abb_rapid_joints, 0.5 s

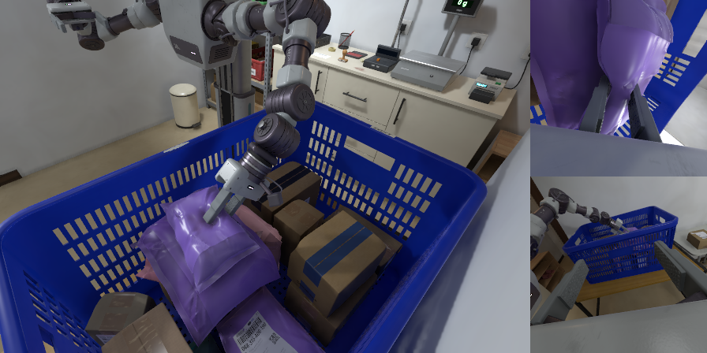R joints 54 46 -21 127 -53 21 -91, 432 -37 583, 8 99 -12, 100 -8 1, 104. L joints -31 112 -20 77 10 25 16, 529 636 336, 70 -13 -71, 69 -13 71, 27. Torso joints 742. Camera 740 956 791, -58 -49 -65, -68 74 4
T_ROB_R: MoveAbsJ [53.7,46.5,-20.8,127.2,-52.8,21.0,-91.2], vmax, fine, tool0;
T_ROB_R: g_MoveTo 104.0;
T_ROB_L: MoveAbsJ [-30.9,111.7,-19.8,76.9,9.9,25.3,16.3], vmax, fine, tool0;
T_ROB_L: g_MoveTo 27.2;
Set_torso [742.4];

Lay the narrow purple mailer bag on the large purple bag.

T_ROB_R: MoveAbsJ [53.7,46.5,-20.7,127.4,-52.8,20.9,-91.0], vmax, fine, tool0;
T_ROB_L: MoveAbsJ [-23.1,113.3,-26.0,79.4,8.7,26.1,16.4], vmax, fine, tool0;
T_ROB_L: g_MoveTo 73.1;
